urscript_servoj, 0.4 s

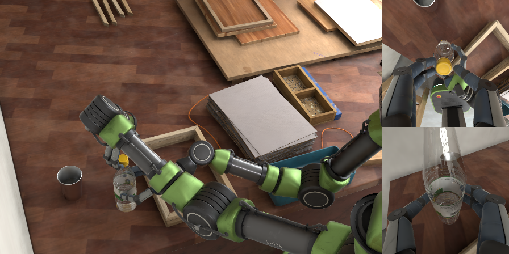R joints -11 14 88 60 -58 43, 715 0 95, 86 30 -40, 33 -95 0, 54, tips 0 -34 145, 12 36 146, -12 38 146. L joints -13 59 53 42 -106 106, 722 -3 219, -1 0 -100, -20 -98 0, 33, tips 0 25 145, 12 -26 147, -12 -25 147. Torso joints 164. Camera 242 817 1344, 23 -65 -72, -92 -39 6
servoj([-0.1868, 0.2480, 1.5357, 1.0467, -1.0208, 0.7490]) # right
rq_move(147) # right
set_thumb([0.000, -0.034, 0.145]) # right
set_index([0.012, 0.036, 0.146]) # right
set_middle([-0.012, 0.038, 0.146]) # right
servoj([-0.2306, 1.0377, 0.9265, 0.7368, -1.8531, 1.8530]) # left
rq_move(189) # left
set_thumb([0.000, 0.025, 0.145]) # left
set_index([0.012, -0.026, 0.147]) # left
set_middle([-0.012, -0.025, 0.147]) # left
set_torso([0.164])

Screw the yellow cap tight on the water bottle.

servoj([-0.1869, 0.2481, 1.5359, 1.0441, -1.0206, 0.7485]) # right
rq_move(176) # right
set_thumb([0.000, -0.004, 0.135]) # right
set_index([0.012, 0.011, 0.140]) # right
set_middle([-0.012, 0.013, 0.141]) # right
servoj([-0.2688, 0.8722, 1.2610, 0.4191, -1.5510, 2.5780]) # left
rq_move(180) # left
set_thumb([0.000, 0.027, 0.145]) # left
set_index([0.012, -0.027, 0.146]) # left
set_middle([-0.012, -0.027, 0.147]) # left
